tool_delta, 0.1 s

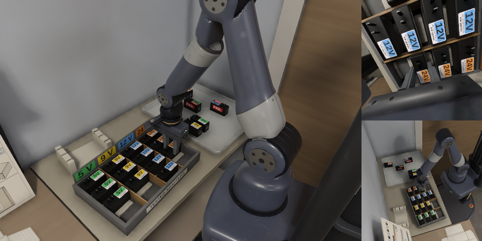R -13 657 683, 1 100 0, -80 1 60, 31. Base. Camera 705, 2 62 79, 100 -3 0

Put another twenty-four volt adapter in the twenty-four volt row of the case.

R500499503500500500491 B500500500
